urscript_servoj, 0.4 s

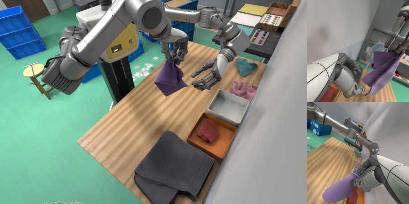R joints 89 46 -40 93 112 -88 -15, 611 -47 1243, 0 0 -100, 2 100 0, 0, tips 18 47 133, 26 62 135, 6 59 135, -12 55 131. L joints 73 50 -50 86 128 -59 18, 664 44 1119, -55 -61 -58, -74 68 -1, 40, tips 14 -24 134, 25 -79 135, 7 -81 135, -11 -78 131. Torso joints 695. Base. Camera 955 -397 1601, -51 36 -78, 64 76 -7
servoj([1.5571, 0.8085, -0.6997, 1.6283, 1.9522, -1.5309, -0.2613]) # right
rq_move(255) # right
set_thumb([0.018, 0.047, 0.133]) # right
set_index([0.026, 0.062, 0.135]) # right
set_middle([0.006, 0.059, 0.135]) # right
set_ring([-0.012, 0.055, 0.131]) # right
servoj([1.2752, 0.8799, -0.8683, 1.4940, 2.2386, -1.0354, 0.3104]) # left
rq_move(158) # left
set_thumb([0.014, -0.024, 0.134]) # left
set_index([0.025, -0.079, 0.135]) # left
set_middle([0.007, -0.081, 0.135]) # left
set_ring([-0.011, -0.078, 0.131]) # left
set_torso([0.695])
set_base([0.000, 0.000, 0.0000])

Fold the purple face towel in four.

servoj([1.5571, 0.8086, -0.6991, 1.6289, 1.9531, -1.5309, -0.2608]) # right
set_thumb([0.019, 0.060, 0.128]) # right
set_index([0.023, 0.053, 0.132]) # right
set_middle([0.006, 0.055, 0.133]) # right
servoj([1.2923, 0.8289, -0.8721, 1.4488, 2.2329, -1.0604, 0.3052]) # left
rq_move(181) # left
set_thumb([0.015, -0.032, 0.133]) # left
set_index([0.025, -0.074, 0.135]) # left
set_middle([0.007, -0.077, 0.135]) # left
set_ring([-0.011, -0.076, 0.131]) # left
set_base([0.000, 0.000, -0.0002])
